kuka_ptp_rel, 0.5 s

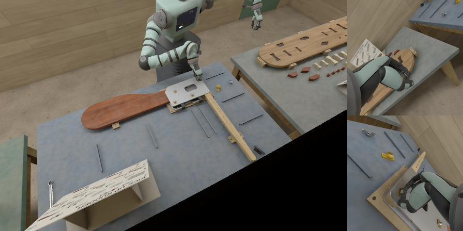R joints 52 61 -34 124 81 -117 107, 508 -237 46, 0 -3 -100, 98 -19 0, 2, tips 14 29 89, 15 49 91, 5 37 53. L joints 83 111 -68 124 106 -58 45, 467 355 150, 0 0 -100, -98 20 0, 12, tips 13 -27 104, 18 -52 105, 3 -52 105. Torso joints 192. Base. Camera 1018 -820 845, -42 31 -85, 62 78 -3

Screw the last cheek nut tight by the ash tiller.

R: PTP_REL {A1 18.11, A2 0.26, A3 -21.36, A4 -4.62, A5 19.88, A6 -19.96, A7 48.57}
R: GRIP(0.0)
L: PTP_REL {A1 -0.12, A2 -0.03, A3 -0.09, A4 0.08, A5 -0.23, A6 0.15, A7 0.09}
L: GRIP(13.0)
SET_torso({t1 0.9})
